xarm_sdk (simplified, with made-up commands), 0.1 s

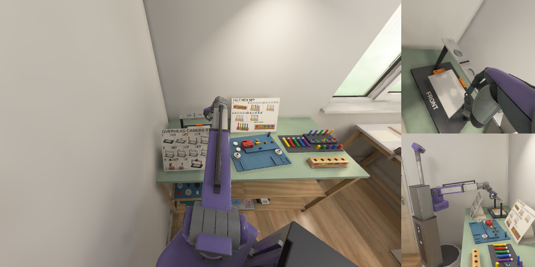R 509 -538 1037, 0 0 -100, 95 -31 0, 0, tips 18 38 104, 20 56 104, 7 33 70, -7 29 65, -16 31 56. Base. Head -49 44. Camera 10 107 1667, 48 -54 -69, -75 -66 0
arm.set_servo_cartesian([508.8, -537.6, 1037.3, -179.8, 0.0, 72.1])
arm.set_gripper_position(0)
arm.move_thumb(17.8, 37.6, 103.8)
arm.move_index(19.9, 56.5, 103.7)
arm.move_middle(6.9, 32.6, 70.2)
arm.move_ring(-7.5, 28.8, 64.6)
arm.move_little(-16.4, 31.2, 56.3)
base.move(0.0, 0.0, 0.0)
head.move(-48.5, 43.5)

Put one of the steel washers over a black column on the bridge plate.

arm.set_servo_cartesian([560.1, -512.6, 1052.9, -179.8, -0.1, 71.8])
arm.move_thumb(18.0, 41.0, 101.6)
arm.move_index(20.3, 52.3, 101.2)
arm.move_middle(6.9, 32.2, 71.0)
arm.move_ring(-7.8, 28.6, 64.0)
arm.move_little(-16.2, 30.8, 57.6)
